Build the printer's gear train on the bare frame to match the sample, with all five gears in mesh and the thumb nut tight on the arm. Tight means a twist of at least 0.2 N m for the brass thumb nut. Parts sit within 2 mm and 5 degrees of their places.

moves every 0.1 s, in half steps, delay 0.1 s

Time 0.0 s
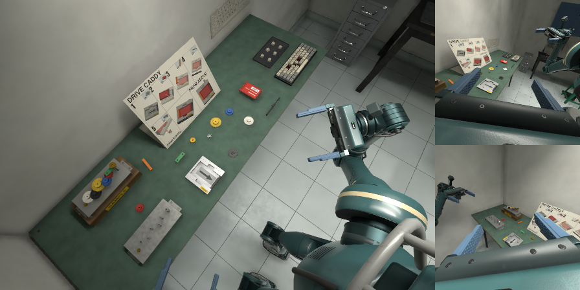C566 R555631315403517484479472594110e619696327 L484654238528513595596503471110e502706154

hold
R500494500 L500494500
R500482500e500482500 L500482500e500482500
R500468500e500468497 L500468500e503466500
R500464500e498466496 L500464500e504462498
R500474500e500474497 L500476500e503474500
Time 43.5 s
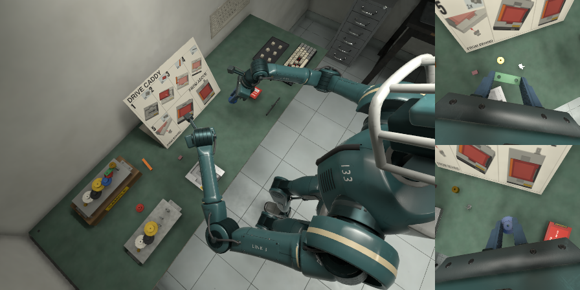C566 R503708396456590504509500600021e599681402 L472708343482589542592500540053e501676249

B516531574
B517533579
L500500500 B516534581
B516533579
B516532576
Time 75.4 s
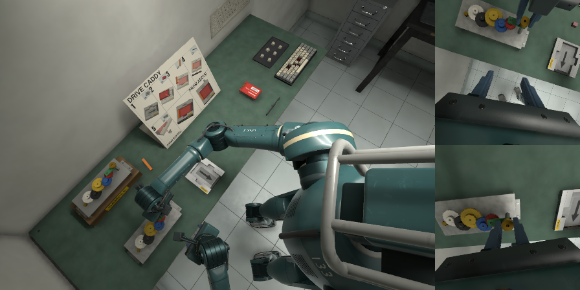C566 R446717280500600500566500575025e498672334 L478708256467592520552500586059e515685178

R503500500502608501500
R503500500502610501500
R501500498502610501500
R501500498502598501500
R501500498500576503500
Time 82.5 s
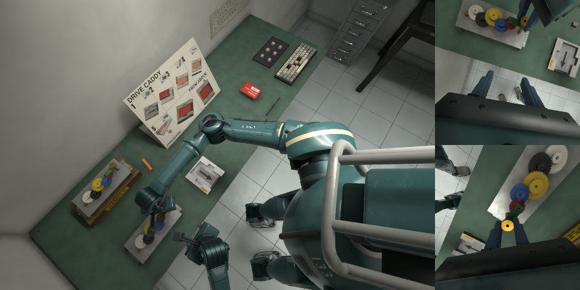C566 R447718279500600500400500509025e495662338 L478708256467592520552500586059e515685178

R501500506502610501500
R501500506502608501500
R501500506502608501500e507522495
R502500504503608500500
R502500504504608501500
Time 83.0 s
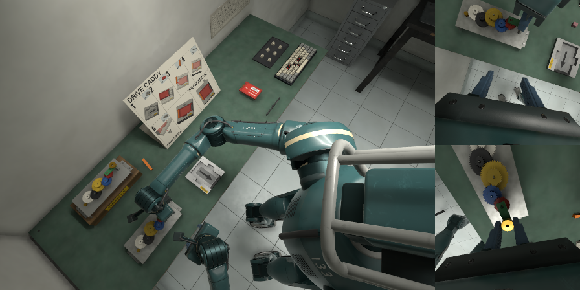C566 R446718279500600499442501582025e496667336 L478708256467592520552500586059e515685178

R502500504503608503500
R502500504502610501500
R503500503502608501500
R503500503502608501500
R503500503502608501500
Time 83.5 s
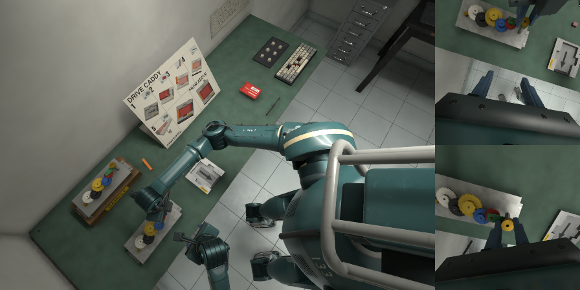C566 R446718279500600500534500594025e497671335 L478708256467592520552500586059e515685178

R502500501502608501500
R503500500502608501500
R503500500502608501500
R503500500500608500500
R501500498500606500500
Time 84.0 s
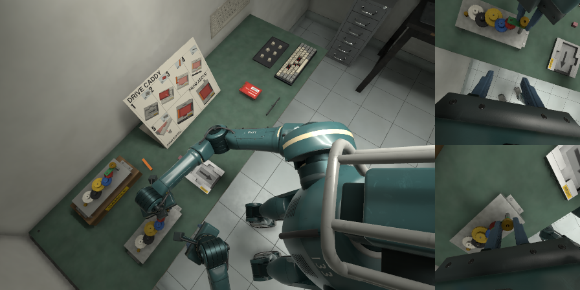C566 R447718280500600500599500516025e499675333 L478708256467592520552500586059e515685178

R501500498502596501500
R501500498502574501500
R501500498500548503500
R500500500499522502500
hold
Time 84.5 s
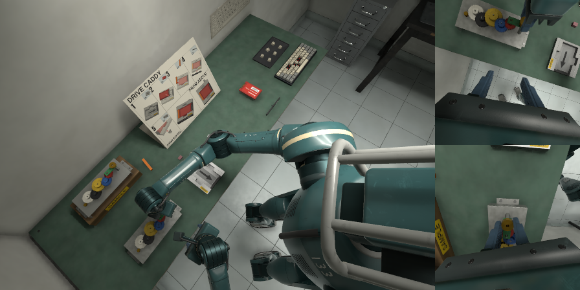C566 R447718280500600501592500461025e500678331 L478708256467592520552500586059e515685178

hold
R500500500500498500515
R500500500500498500509
R500500500500500500500
hold
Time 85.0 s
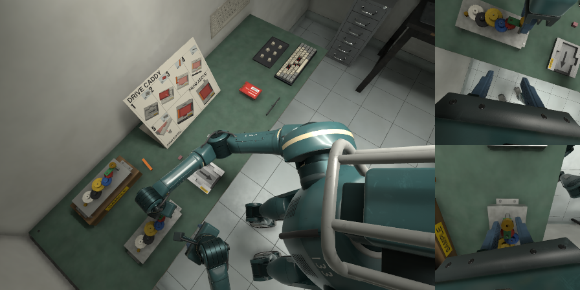C566 R447718280500600501592500460034e500678331 L478708256467592520552500586059e515685178

R500500500500496500500
R500500500500478500500
R500500500500454500500
R500500500498424499500
R500500500500402497500e494486508
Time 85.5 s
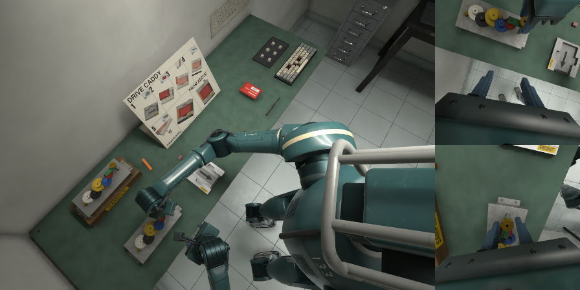C566 R447718280500600500600500500034e499676332 L478708256467592520552500586059e515685178

R500500500500392497500
R498500499498388499500
R499500502498390499500
R500500503498388499500
R500500500500388497500
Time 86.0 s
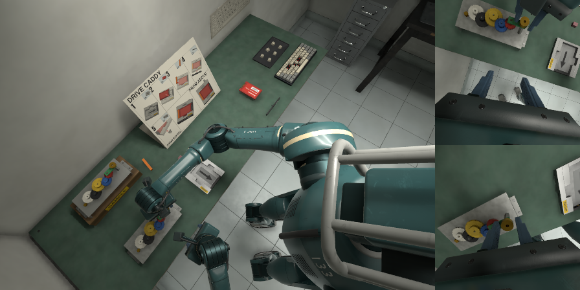C566 R447718280500600500563500578034e498671335 L478708256467592520552500586059e515685178

R500500500500386497500
R500500500498388499500
R499500502498388499500
R500500500498388499500
R500500500498390499500
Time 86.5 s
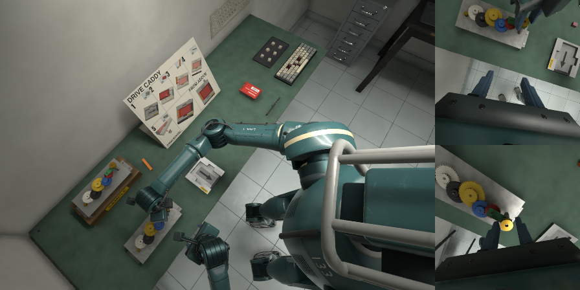C566 R447718280500600500467500594034e496667336 L478708256467592520552500586059e515685178

R500500500498388499500
R500498500500388497500
R500500500501388498500
R500500500498388499500e499496502
R499500502498388499500
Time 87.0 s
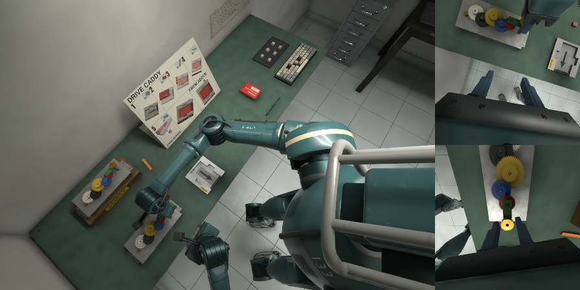C566 R447718280500600500402500522034e495663337 L478708256467592520552500586059e515685178

R500500503500390497500
R500500500500390497500
R500500500498390499500
R500500500498388499500
R500500500500388497500
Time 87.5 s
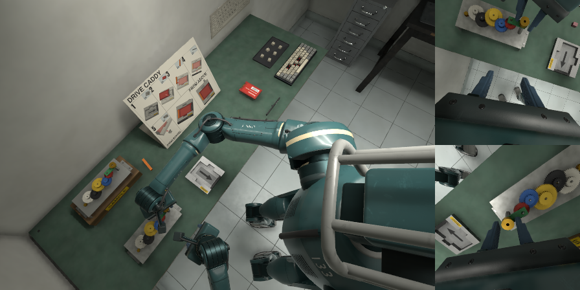C566 R447718280500600500436500423034e494660338 L478708256467592520552500586059e515685178

R500500500500388497500
R500500500498392499500
R500500500498410499500
R500500500500434500500
R500498500500464500500
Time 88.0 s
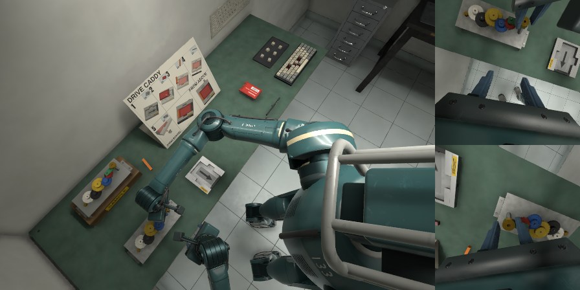C566 R447718280500600500509500400034e493657339 L478708256467592520552500586059e515685178

hold
R500500500
R500500500500500500467
hold
hold
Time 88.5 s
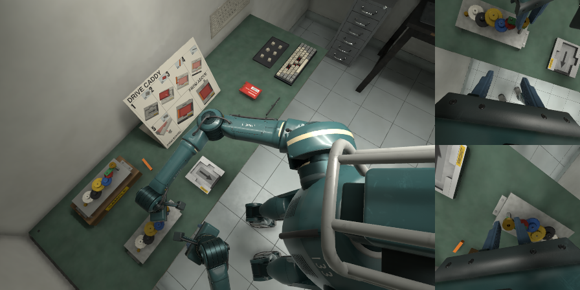C566 R447718279500600500512500401025e493657338 L478708256467592520552500586059e515685178

hold
R499500504501506498500
R499500504503524500500
R499500504502548501500
R499500504502576501500
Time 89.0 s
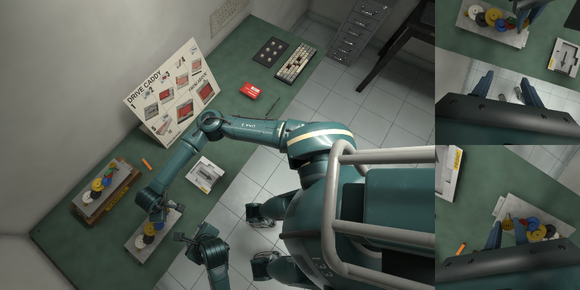C566 R447718279500600500496500400025e493658338 L478708256467592520552500586059e515685178

R499500504502600501500
R499500504502612501500
R499500504503612503500
R499500504503612503500
R499500504503614503500
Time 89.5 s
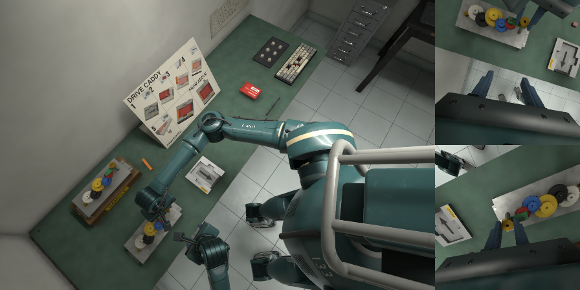C566 R447718279500600500412500453025e494660338 L478708256467592520552500586059e515685178

R499500504502614501500
R499500504502614501500
R499500504502614501500e505520497
R502500504503614503500
R502500504503614503500
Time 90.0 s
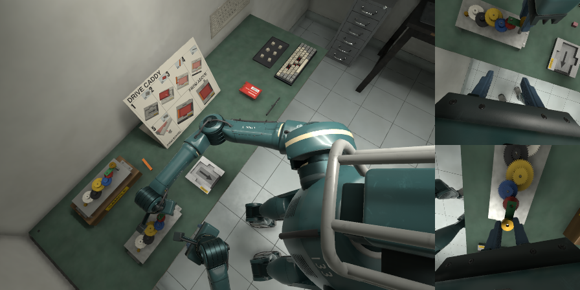C566 R447718279500600500413500550025e495664337 L478708256467592520552500586059e515685178

R500500503503612503500
R500500503502612501500
R500500503503614503500
R500500503503614503500
R500500503503612503500
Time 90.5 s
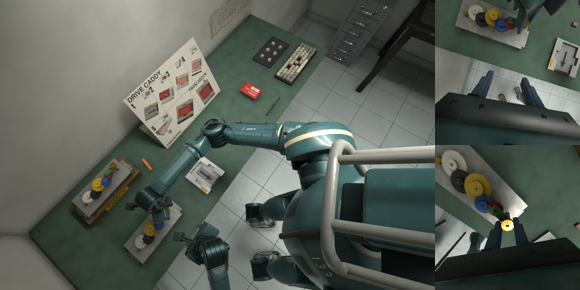C566 R447718279500600500486500599025e496668336 L478708256467592520552500586059e515685178

R500502503502612501500
R500500503502612501500
R502500501502612501500
R502500501503612503500
R502500501502612501500e509524486
